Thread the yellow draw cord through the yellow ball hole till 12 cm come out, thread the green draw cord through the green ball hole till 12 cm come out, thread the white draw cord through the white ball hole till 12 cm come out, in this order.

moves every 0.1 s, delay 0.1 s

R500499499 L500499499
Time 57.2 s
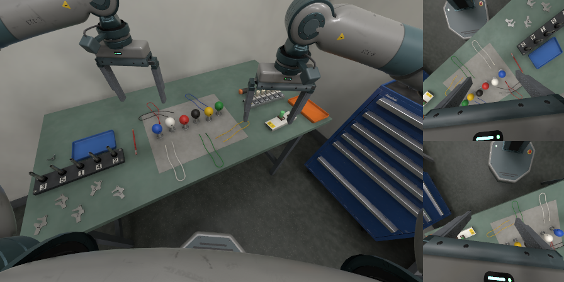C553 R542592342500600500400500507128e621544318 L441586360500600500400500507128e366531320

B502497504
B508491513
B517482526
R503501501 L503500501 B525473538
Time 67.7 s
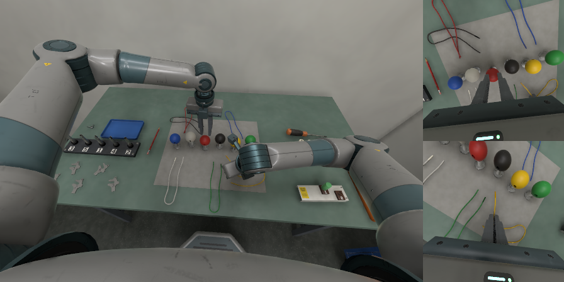C553 R521651327496593535595492531003e607600313 L491636365499600500599501485024e411550346

R493497500504522505500e480481520
R494497501504522504500e480481520
R498498505504521504500e483481517
R500498508504520504500e488483514
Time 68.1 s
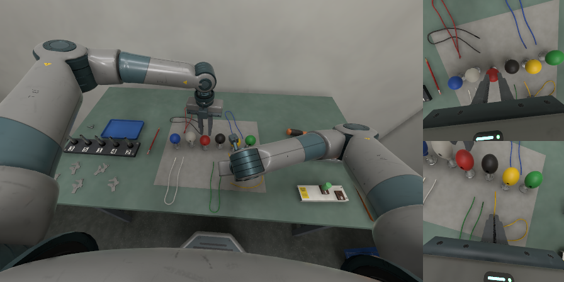C553 R519650328502591541600497502003e599593322 L491636365499600500599501485024e411550345

R502499508503516503500e493485510
R502498506502511502500e495488507
R501499503e498492504
Re500496502
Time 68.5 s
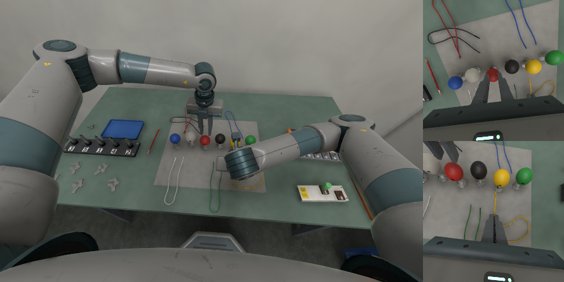C553 R519650330506590543599500487003e597589324 L491636365499600500599501485024e411550345

hold
hold
hold
hold
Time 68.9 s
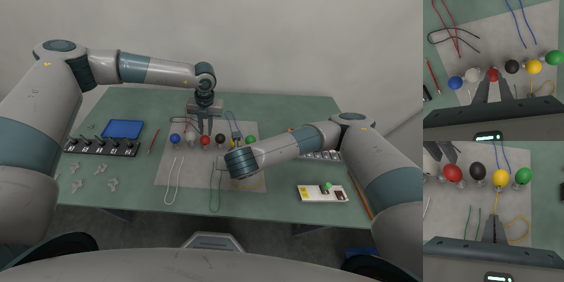C553 R519650330506590543599500486003e596588325 L491636365499600500599501485024e411550345

R502497501e504493501
R505496504e506485503
R506496507e507481504
R505498509e507481504
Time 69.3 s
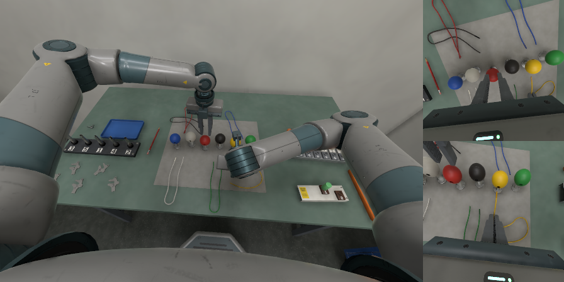C553 R520649331506590543599500487003e597586325 L491636365499600500599501485024e411550345

R503499510e506486502
R502499512e506489501
R502499513
R502499513
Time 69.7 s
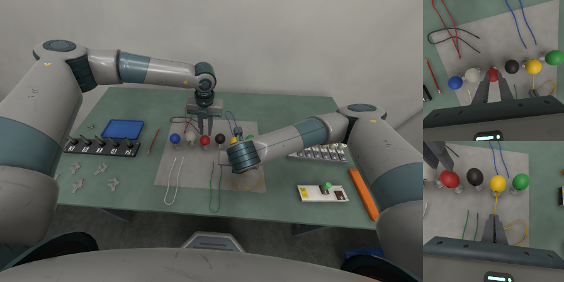C553 R521649335506590543599500486003e599581326 L491636365499600500599501485024e411550345

R501499509
hold
hold
hold
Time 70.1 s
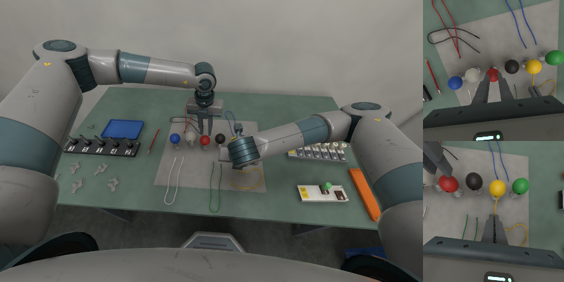C553 R522649338506590543599500487003e600580326 L491636365499600500599501485024e411550345

hold
R500499499
R500499503501501500500 L503499499
R501499509503501500500 L509500500
R502500517504501500500 L520501503499500500500
R503500523505502499500 L534501506
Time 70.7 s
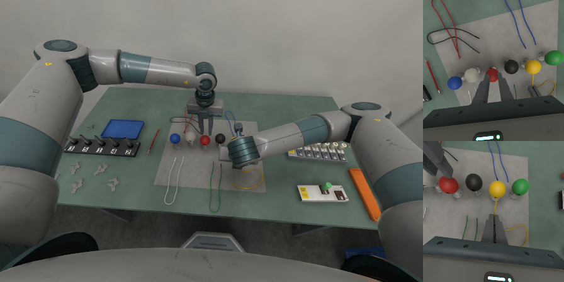C553 R522649340506590544599500486003e600580326 L492636365499600500599501485024e412550346

R504500525505502499500 L548502508498500500500
R503499522e502495501 L558502510497500500500
R503499517503501500500e502495500 L561504510497500500500
R502499511502500500500 L560507509497501500500
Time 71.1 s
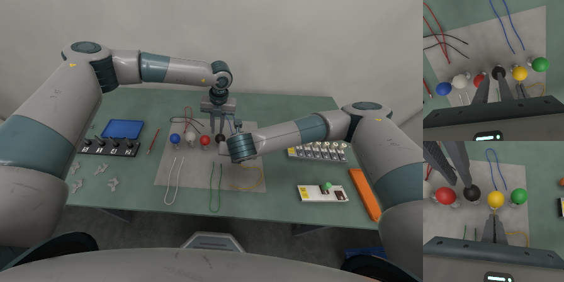C553 R523649347508587548599500484003e601579326 L506637367499600497599500485024e426552348

L550515506
L535526502
L519530499500500499500
L508527498
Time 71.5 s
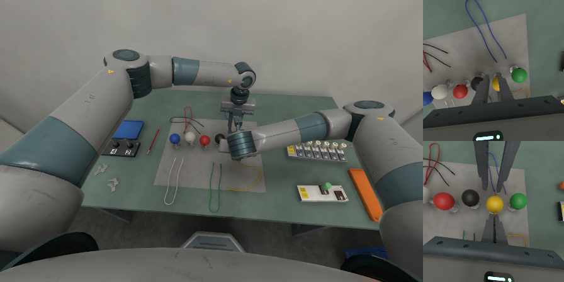C553 R523649350508587550599500484003e601578326 L524643370499600493599500484024e447559348

L502518499
L500509499
hold
hold
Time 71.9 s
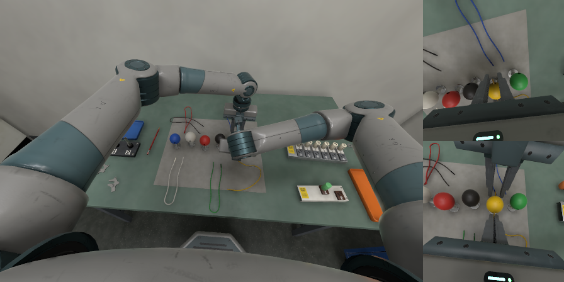C553 R523649350508587550599500484003e601578326 L526650370499600493599500484024e448562347

hold
hold
L499499499500500500476
hold
hold
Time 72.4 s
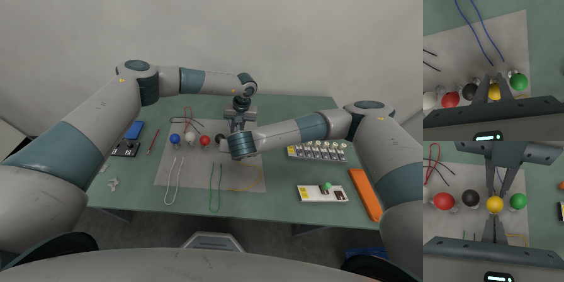C553 R523649350508587550599500484003e601578326 L526650370499600493599500484005e448562347

hold
R499499499500500500517
hold
hold
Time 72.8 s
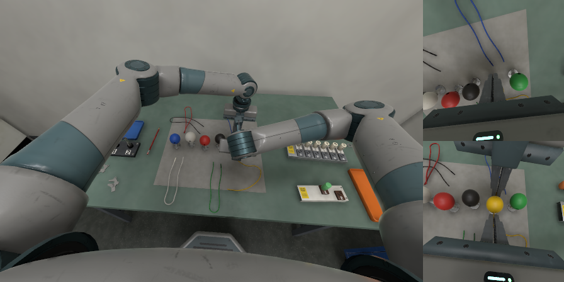C553 R523649350508587550599500484018e601578326 L526650370499600493599500484003e448562347

hold
R499497498 L500499503
R499492494498500500500 L500499508501500500500
R496486486495501501500 L502500519502500500500
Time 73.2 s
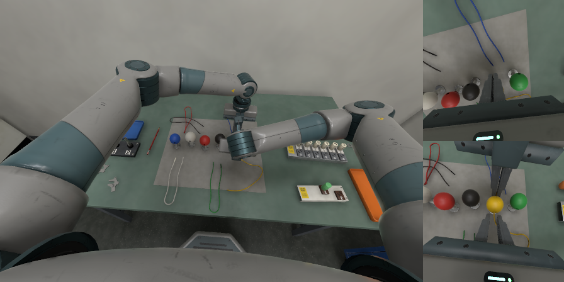C553 R523649350508587549599500484020e601578326 L526650370499600493599500484003e449562347

R492480475490501502500 L504502532503500500500
R486481467485502503500 L506506545505500499500
R480488462481502503500e487495507 L507512553508500499500
R475497460479502503500e483502507 L507516555509500499500
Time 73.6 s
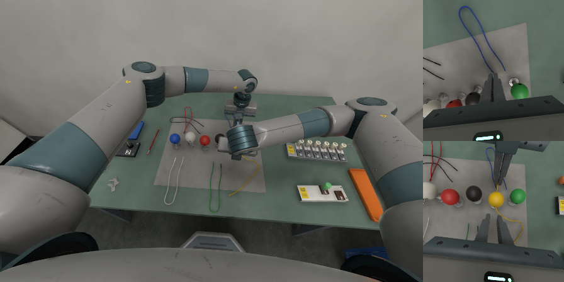C553 R521644344506591541599501483020e600576327 L527651379499600495599500484003e453563347

R472503459478502503500e482505507 L506518552510499499500
R472508458478502504500 L504516543508499499500
R473513459480502504500 L503513530506500499500
R477516463483501503500 L502509517
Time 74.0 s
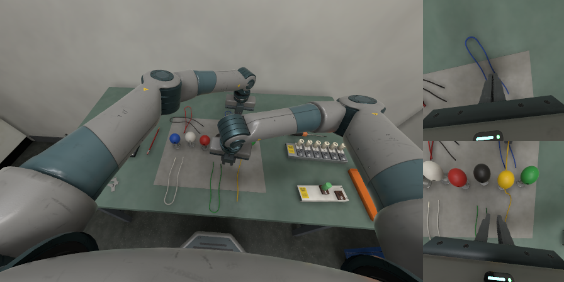C553 R511645329503599514598500480020e592579329 L530657398501600505599500485003e466569343

R483515472488501502500
R490510482 L499501502
R495505491497500501500
hold
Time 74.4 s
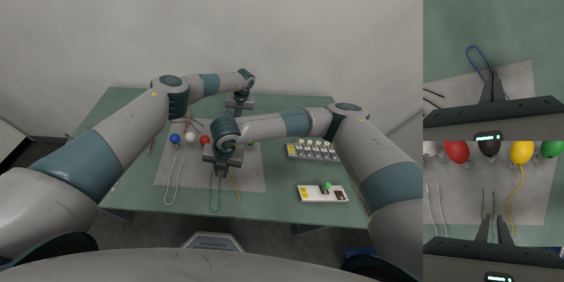C553 R506649320501600501598500479020e589583329 L531659402501600507599500484003e468570342

hold
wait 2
R499500499
L498498497
hold
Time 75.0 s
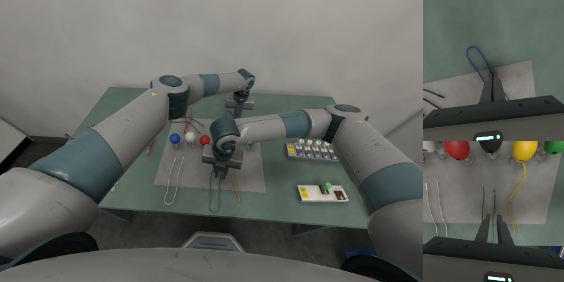C553 R506650320500600500598500479020e590584329 L531659402501600507599500484003e468570342

hold
hold
L499499499
hold
hold
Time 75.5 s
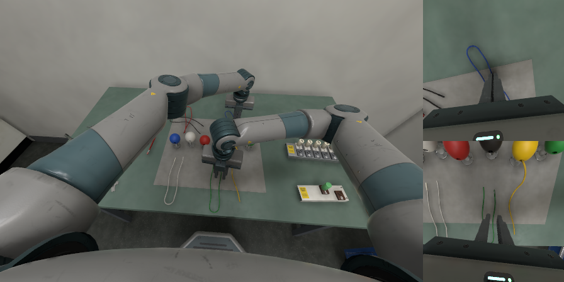C553 R506650320500600500598500479020e589584329 L530659402501600507599500485003e467570342

hold
R500503499 L499497498500500500521
R500509499500501500500 L499494498
R501518498 L499489498
